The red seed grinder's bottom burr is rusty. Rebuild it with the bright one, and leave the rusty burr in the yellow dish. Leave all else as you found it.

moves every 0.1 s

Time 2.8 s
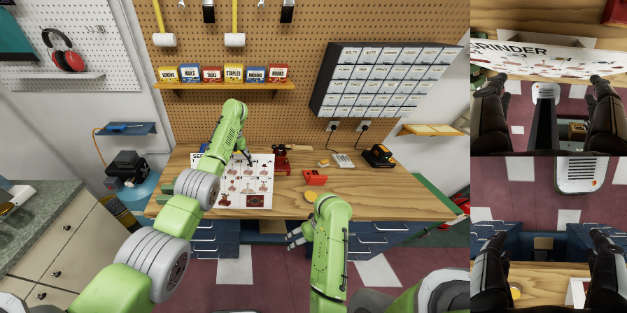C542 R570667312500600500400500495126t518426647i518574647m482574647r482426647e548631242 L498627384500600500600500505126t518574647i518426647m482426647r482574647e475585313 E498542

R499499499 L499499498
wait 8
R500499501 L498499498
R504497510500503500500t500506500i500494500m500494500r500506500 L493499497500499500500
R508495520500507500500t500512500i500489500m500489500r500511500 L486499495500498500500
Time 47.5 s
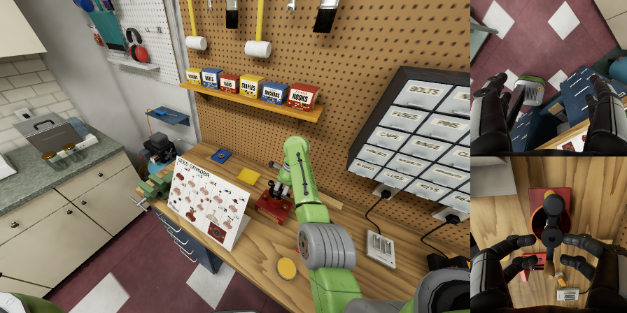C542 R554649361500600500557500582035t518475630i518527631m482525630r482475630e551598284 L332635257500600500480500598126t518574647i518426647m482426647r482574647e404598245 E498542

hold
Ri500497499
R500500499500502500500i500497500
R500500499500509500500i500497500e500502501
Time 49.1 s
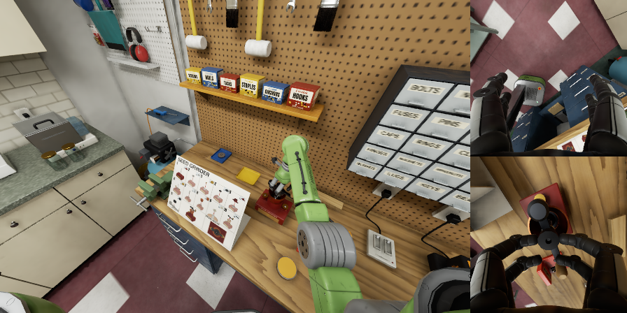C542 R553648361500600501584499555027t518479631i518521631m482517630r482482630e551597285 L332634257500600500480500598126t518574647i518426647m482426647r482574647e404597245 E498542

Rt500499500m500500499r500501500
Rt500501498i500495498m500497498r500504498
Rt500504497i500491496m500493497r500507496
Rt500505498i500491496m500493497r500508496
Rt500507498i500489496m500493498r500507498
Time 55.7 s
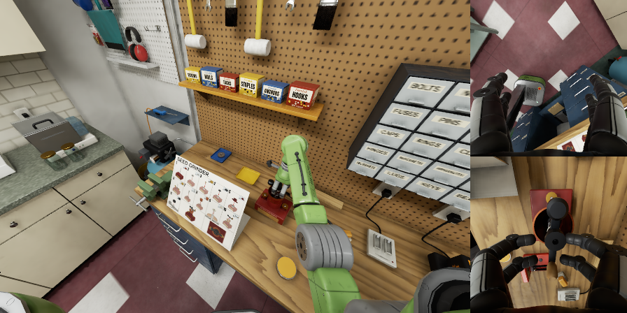C542 R551648360501600501557499582040t519475630i518531632m482525630r482475630e549599284 L332633257500600500480500598126t518574647i518426647m482426647r482574647e403596245 E498542

R493500506
R517500529i500487497
R525498528i500490497
R516499506i500499500
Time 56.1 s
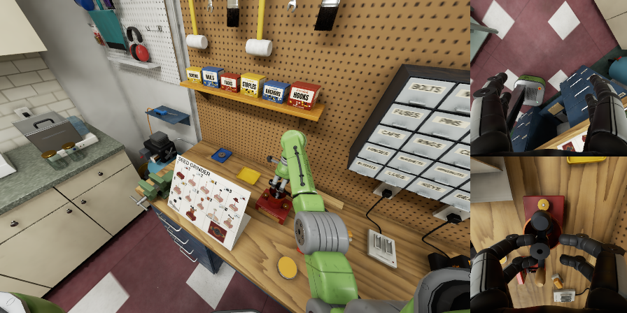C542 R554647369500600500557500582032t519473631i518521629m482525630r482475630e552597293 L332634257500600500480500598126t518574647i518426647m482426647r482574647e405596246 E498542

R509501489i500503501
R511501486t499504499i500504502
R517500491500500500500i500503501
R521500499t499506499
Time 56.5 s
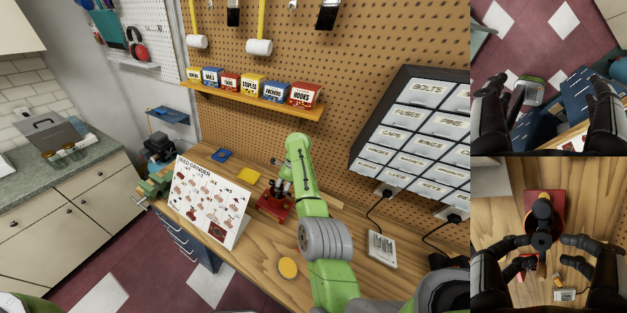C542 R557647365501600501556499583038t518470631i518524630m482525630r482475630e553599289 L333634257500600500480500598126t518574647i518426647m482426647r482574647e405596246 E498542

R510500492t500507499
R488501475t500508498
R478500475t500505498
R485498494t500499500
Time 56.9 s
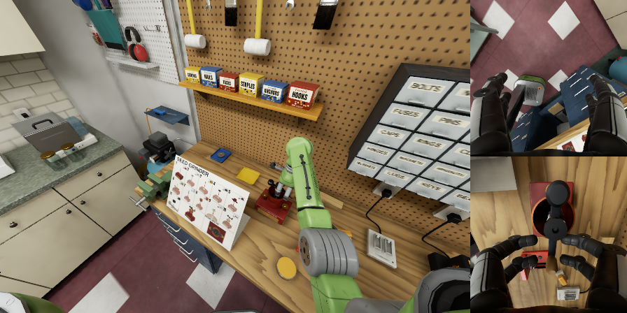C542 R554648357501600501557499582032t518478630i518526631m482525630r482475630e550600280 L332633257500600500480500598126t518574647i518426647m482426647r482574647e403596245 E498542

R491498508
R490500510t501497501
R486501503i500492498
R483500495i500491498
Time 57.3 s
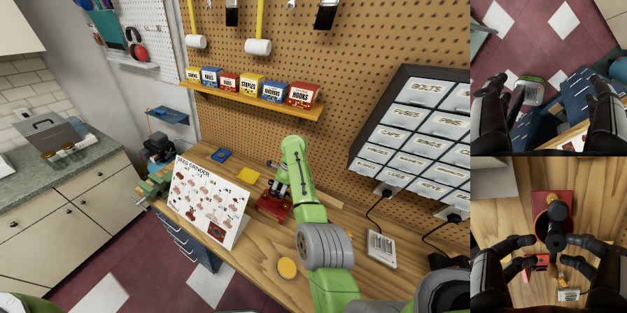C542 R550648361500600500557499582039t519475630i518531632m482525630r482475630e550598284 L332633257500600500480500598126t518574647i518426647m482426647r482574647e404596245 E498542

R495499506i500490497
R518500528i500488497
R526499528i500491497
R517499506i500500501
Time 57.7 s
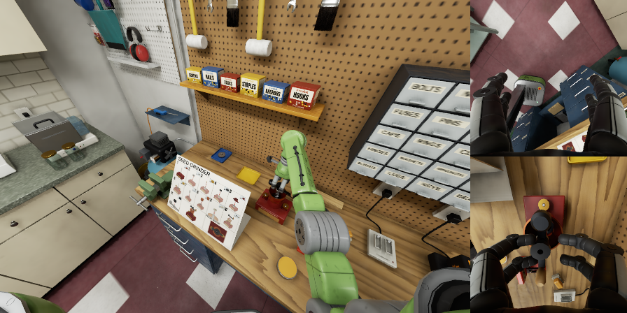C542 R553647369500600500557500582031t519473631i518521629m482525630r482475630e552596293 L332634257500600500480500598126t518574647i518426647m482426647r482574647e405596246 E498542

R509500489i500504501
R511500486
R516500491t499505498
R519501497t499506498
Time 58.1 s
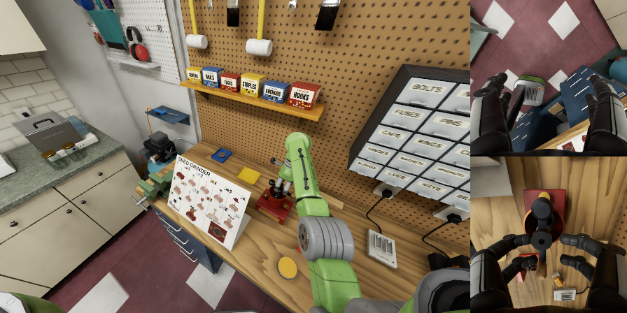C542 R557647365500600501556499583038t519471632i518524630m482525630r482475630e553598288 L333634257500600500480500598126t518574647i518426647m482426647r482574647e405596246 E498542

R512500495t499507498
R498500488t500508498
R488500489
R485499499t501500500
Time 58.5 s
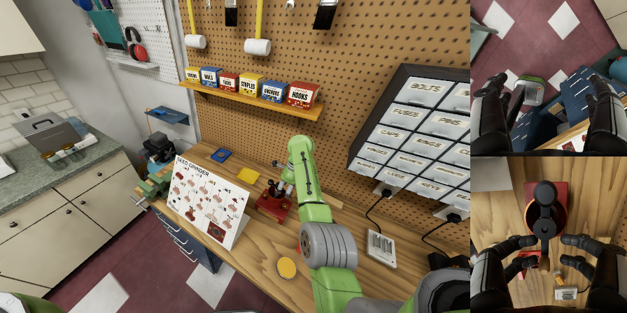C542 R556648361500600501556499583030t518478630i518525630m482525630r482475630e551598284 L332633257500600500480500598126t518574647i518426647m482426647r482574647e403596245 E498542

R490498505t500497501
Rt500497501
hold
hold
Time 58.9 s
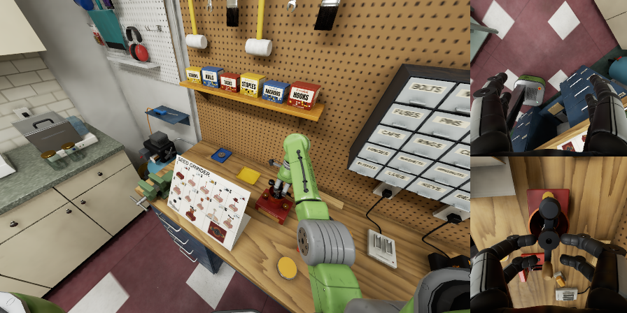C542 R554647363501600500557499582033t518476630i518525630m482525630r482475630e552598286 L332634257500600500480500598126t518574647i518426647m482426647r482574647e404596245 E498542

hold
R501500499
hold
R500500499500503500500
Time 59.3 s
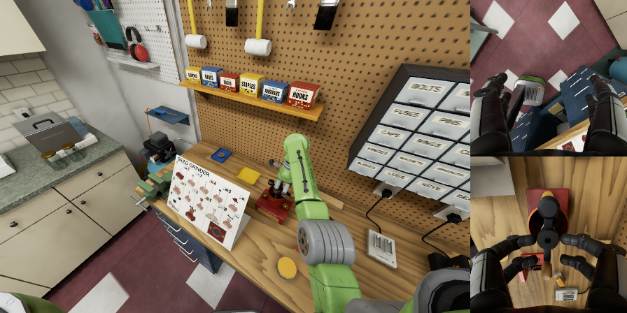C542 R554648362500600500557499582033t518476631i518525630m482525630r482475630e551598286 L332633257500600500480500598126t518574647i518426647m482426647r482574647e404596245 E498542

R500500498500508501500t500501500e500503501
R501500498500509501500t500505500i500495500m500494500r500506500
Rm500490500r500510500
Rm500495500r500505500
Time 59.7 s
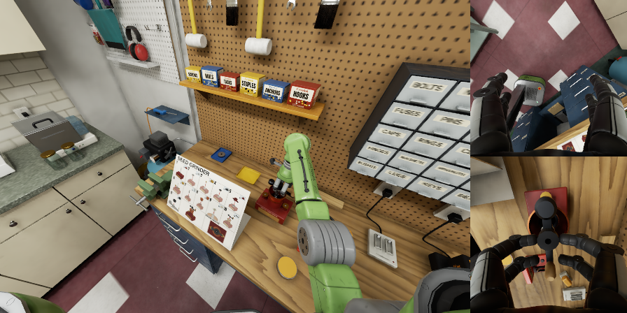C542 R554647362500600500564500577027t518479631i518521630m482520631r482479630e551597286 L332633257500600500480500598126t518574647i518426647m482426647r482574647e404595245 E498542

Rt500498500m500495500r500505500
Rt500500499i500498499m500499499r500501499
Rt500502498i500494498m500495498r500505498
Rt500506497i500491496m500493496r500507496
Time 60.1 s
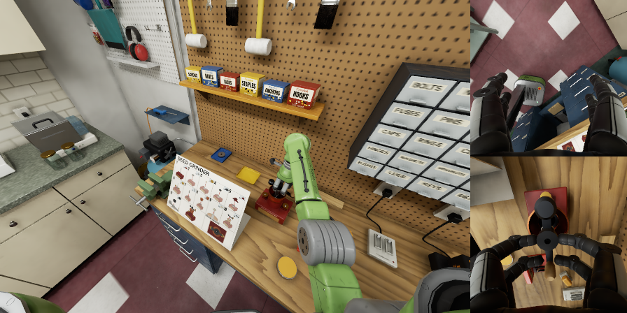C542 R554647362500600500564500577025t518478630i518520630m482515629r482485629e551597286 L332633257500600500480500598126t518574647i518426647m482426647r482574647e404595245 E498542

hold
R501499498t500508498i500490497m500493498r500507498
Ri500490496
Ri500489496
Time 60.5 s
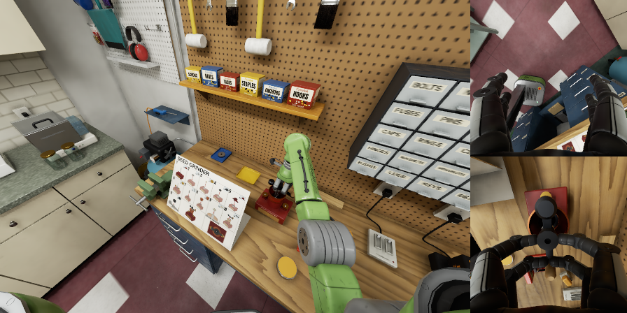C542 R554647362500600500564500577024t518480631i518519630m482508627r482492627e551597286 L332633257500600500480500598126t518574647i518426647m482426647r482574647e404595245 E498542

Rt500507497
hold
hold
hold
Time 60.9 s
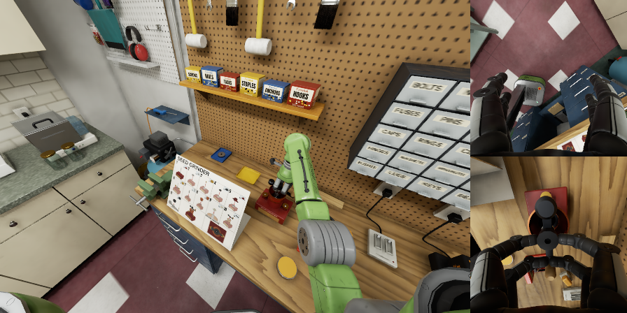C542 R554647362500600500564500577024t518480631i518519630m482507627r482493627e551597286 L332633257500600500480500598126t518574647i518426647m482426647r482574647e404595245 E498542

R502500499t500506497i500490496m500501500r500499500
hold
Ri500491497m500501501r500498501
Rm500501501
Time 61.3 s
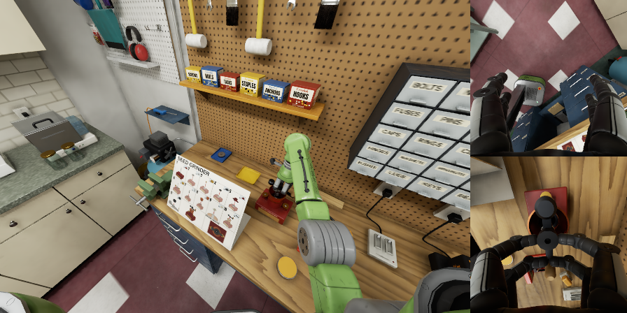C542 R554647362500600500564500577024t518480631i518519631m482508627r482492627e552597286 L332633257500600500480500598126t518574647i518426647m482426647r482574647e404595245 E498542

Ri500491496
R502499499500499500500
R502499500500493500500
R503500500500487500500
